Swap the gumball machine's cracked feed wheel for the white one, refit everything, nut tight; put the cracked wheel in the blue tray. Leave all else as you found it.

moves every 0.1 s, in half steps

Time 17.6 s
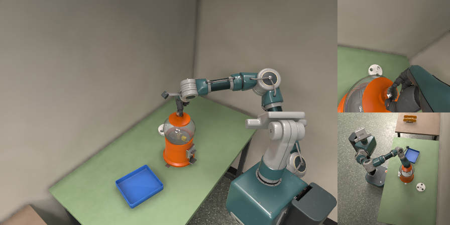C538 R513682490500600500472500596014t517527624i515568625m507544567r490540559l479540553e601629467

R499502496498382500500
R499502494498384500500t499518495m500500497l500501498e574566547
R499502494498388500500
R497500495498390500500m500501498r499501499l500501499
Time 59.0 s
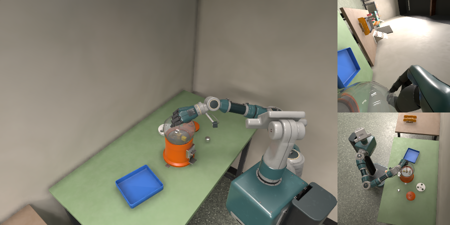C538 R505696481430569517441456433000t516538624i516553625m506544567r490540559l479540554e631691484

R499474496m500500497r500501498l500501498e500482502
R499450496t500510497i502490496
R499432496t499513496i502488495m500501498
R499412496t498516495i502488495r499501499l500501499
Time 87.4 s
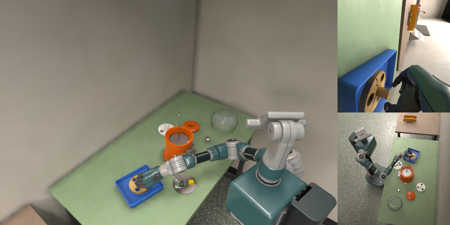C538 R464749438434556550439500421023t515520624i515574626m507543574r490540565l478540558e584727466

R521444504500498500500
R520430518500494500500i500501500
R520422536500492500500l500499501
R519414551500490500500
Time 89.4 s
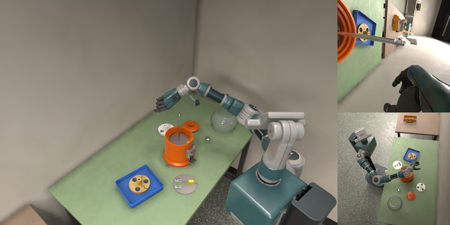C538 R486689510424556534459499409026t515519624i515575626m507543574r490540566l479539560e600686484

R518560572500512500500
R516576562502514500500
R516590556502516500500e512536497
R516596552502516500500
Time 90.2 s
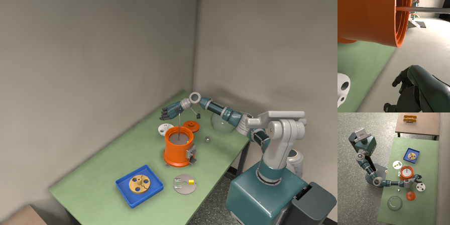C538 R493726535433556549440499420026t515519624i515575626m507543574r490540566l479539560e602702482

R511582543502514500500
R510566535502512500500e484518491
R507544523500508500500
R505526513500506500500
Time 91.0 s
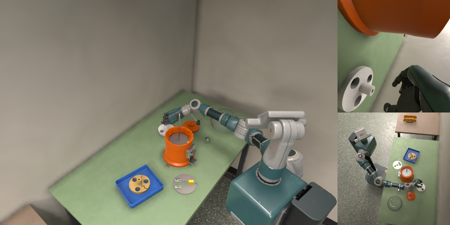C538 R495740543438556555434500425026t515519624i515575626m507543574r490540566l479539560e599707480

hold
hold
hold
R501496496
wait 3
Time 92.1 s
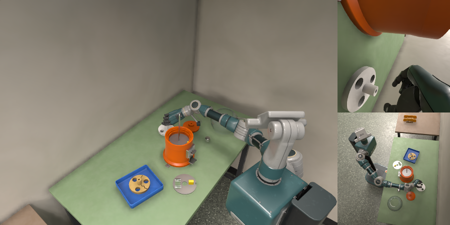C538 R496743543438556555434500425026t515519624i515575626m507543574r490540566l479539560e598708480

R506540501
R506544499
R503540497
R503530497
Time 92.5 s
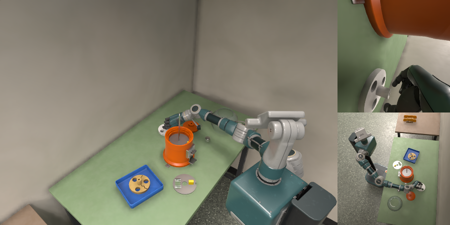C538 R497751544438556555434500425026t515519624i515575626m507543574r490540566l479539560e596712478

R501518496
R501510496
R499502496
hold
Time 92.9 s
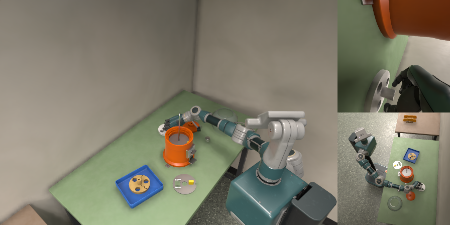C538 R497754544438556555434500425026t515519624i515575626m507543574r490540566l479539560e595713477

hold
Rt500503500i500497500
Rt500509500i500491500
Rt500512500i500487500
Rt500511500i501488500
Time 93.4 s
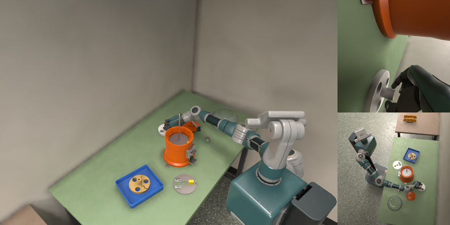C538 R497754544438556555434500425014t515526624i515567626m507543574r490540566l479539560e595713477

Rt500504500i501493500
Rt500502499i500495498
Rt501509497i501489496m500500498r500500498l500501498
Rt502516495i503484494m500500497r500500497l501500497
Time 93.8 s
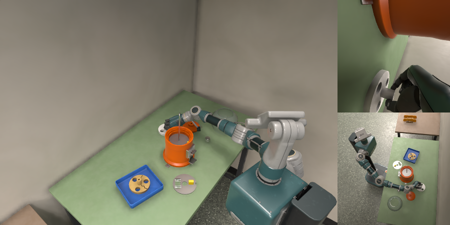C538 R497754544438556555434500425010t515528625i515563626m507543574r490540566l479539560e595713477

Rt502518495i503484495m500500497r500500497l501501497
Ri503484495m500500497r500500497l501501497
Rt501517495m500500497r500500497
Ri502483494m500500497r500500497l500500498
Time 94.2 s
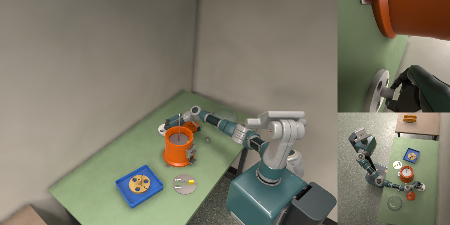C538 R497754544438556555434500425008t516530624i516562626m507543570r490540562l479540555e595713477

Rm500500497r500500497l500500498
hold
R501490496m500500497r500501497l500501498
R501480496
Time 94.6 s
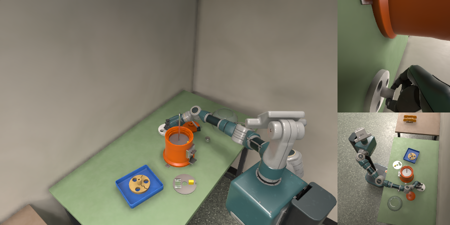C538 R497753544438556555434500425008t516530624i515562625m507544566r490540558l479540553e596713477

R501462496m500500497l500501498
R502448491500498500500m500501498r499501499
R505428487500494500500e520470514
R508414480500490500500e524462517
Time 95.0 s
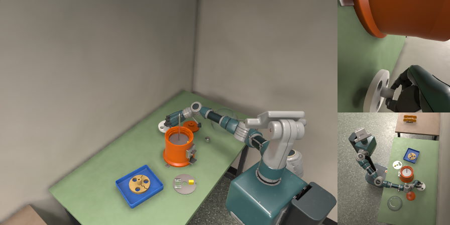C538 R498744543437556554435500424009t516530624i515562625m507544563r490541557l478541551e599710479

R508400474500488500500r500502499
R512396469500484500500
R513392466500482500500
R515390464500482500500
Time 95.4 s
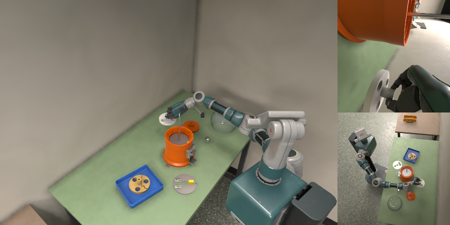C538 R500723538432556547443500418009t516530624i515562625m507545563r490543556l478541551e605702483

R513388464500480500500e505448511
R513388464500480500500e500444510
R513390464500482500500e494446510
R514394460500482498500e495448505
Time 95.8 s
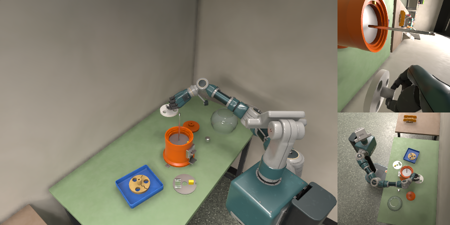C538 R502701530426556538455500411009t516530624i515562625m507545563r490543556l478541551e607691485

R516398453500484500500
R519404445500488500500
R522414434500492500500
R524420423500494500500
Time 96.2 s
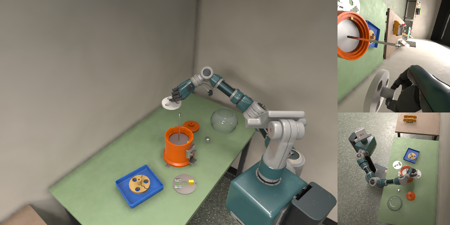C538 R506681520423556531463500407009t516530624i515562625m507545563r490543556l478541551e610684486

R527434416500492500500
R528446414500488500500e533484501
R529464416500480500500e527488502
R527482420500474500500
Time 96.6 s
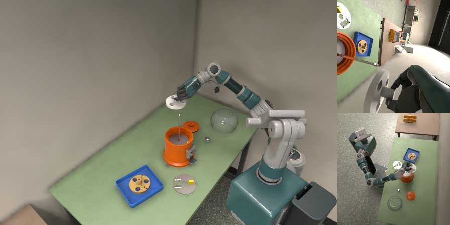C538 R512669503421556525470500404009t516530624i515562625m507545563r490543556l478541551e617681486

R522500434500474498500
R515508449498478498500
R509514465498486500500
R504516481500492500500
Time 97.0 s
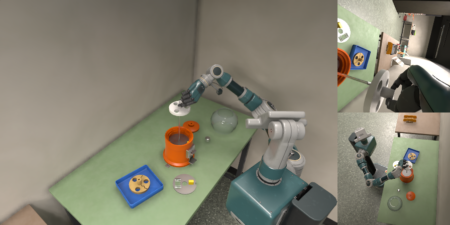C538 R515670493418556513484500401009t516530624i515562625m507545563r490543556l478541551e619683486

R502508491
R499504494
hold
R499500496
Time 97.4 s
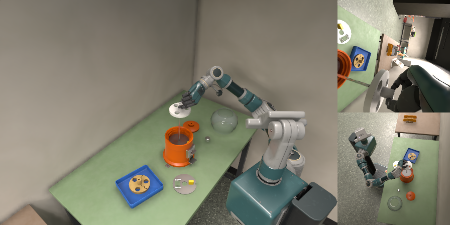C538 R515672491418556511486500401009t516530624i515562625m507545563r490543556l478541551e619684486

hold
hold
hold
R500500498
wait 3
R499500494
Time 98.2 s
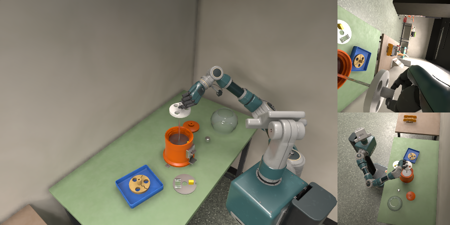C538 R515672492418556511486500401009t516530624i515562625m507545563r490543556l478541551e619684486

R498504492
R498510492500500502500
R499516494
R499528494
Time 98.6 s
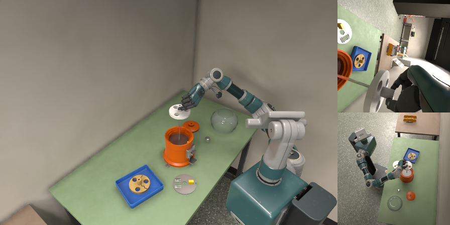C538 R515675491418555512486500401009t516530624i515562625m507545563r490543556l478541551e620686486

R499542494
R499558496498500500500e516528497
R500568498e519534494
R500578498e519536494
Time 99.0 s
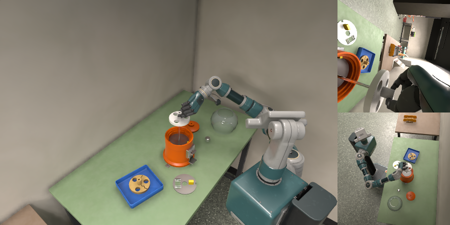C538 R515687491417555511486499401009t515530624i515562625m507545563r490543556l478541551e623691485

R502584498
R502588498
R501586496
R499586496
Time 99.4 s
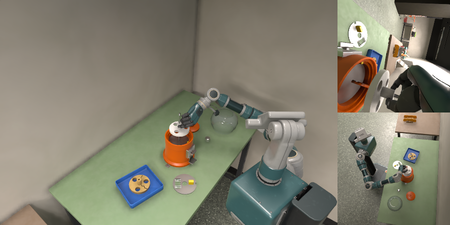C538 R515703491418555511486499401009t516530624i515562625m507545563r490543556l478541551e627700483

R500582498e512532489
R502572498
R502560498
R501546496
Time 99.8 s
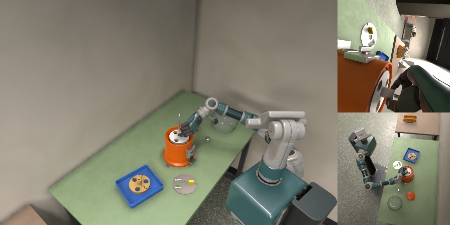C538 R515720491418555511486499401009t515530624i515562625m507545563r490543556l478541551e629706481

R500530498
R500516498
R500508498t500512497i502487496
Rt500504499i501496499
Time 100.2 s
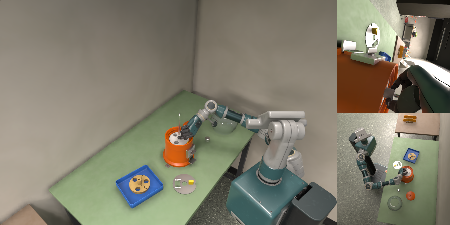C538 R515723491418555511486499401009t515530624i515562625m507545563r490543556l478541551e629708480

Rt500499500i500501500
R499502496498500500500i500501500
Rt501498500i500501500
R499500496500500500500t501498500i500502500
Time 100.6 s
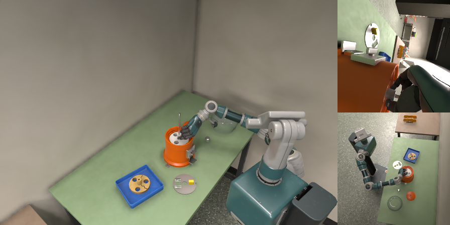C538 R515724491417555511486498401012t515527624i515565626m507545563r490543556l478541551e629709480

Rt501494500i500506500m500500502r500499501l500499501
Rt500492500i500508500m500499505r500499502l501498503
Rt500495500m499500506r500498506l500498505
Rm499500506r500499504
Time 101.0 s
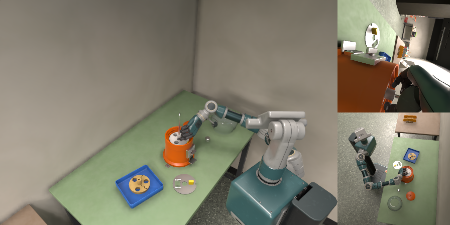C538 R515724491417555511486499401023t516521624i515573626m506544569r490541560l478539555e629709480

R500498498m500500506r500497504l500500502
R503492497m500500502r500498503l501500502
R507486496m500500502r500499503
R513476493m500500502
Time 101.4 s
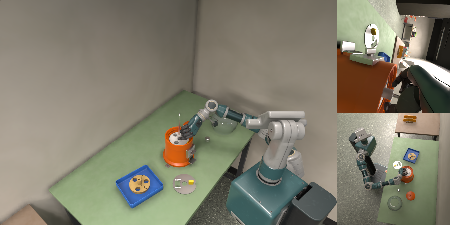C538 R516722491417555511486499401023t516520624i515573626m506544573r490539564l479539557e630708480

R517468486t500503500i500497499r500501502l500500503
R518464469500504500500i500495499m500500501l500500502e527480500
R514464450500508500500t500508499i501490498m500500498r500501499l500501500
R506470427500510500500t500501500i499500500m499500500r500500501l501500500
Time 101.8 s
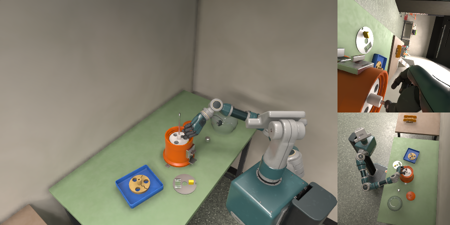C538 R519715485418555514482499402014t516526624i516566624m506544573r490540565l479539559e635705480

R500476406500512498500t500507499i500495499m500500499r500500499l500500499
R497480392500516498500t499498501i499504501m500500501r500500501l500500501
R495482384500516500500l500500501e518478500
R496494388500514500500
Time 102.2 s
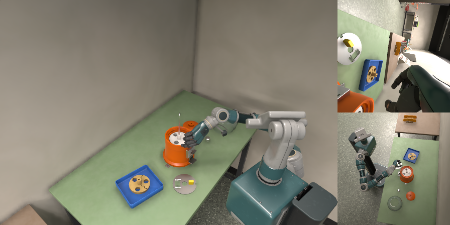C538 R519711464420556523472499404017t515525625i515569625m506544574r490540566l479539559e640701480

R495508395500512498500t500498500
R498532408500510498500
R503552421
R511576436
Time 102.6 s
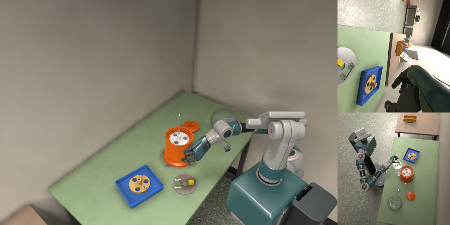C538 R519719447423557528466500406018t515524625i515570625m506544574r490540566l479539560e638702480

R513590446498498498500
R514600452
R515598456500496498500
R521582465500490498500
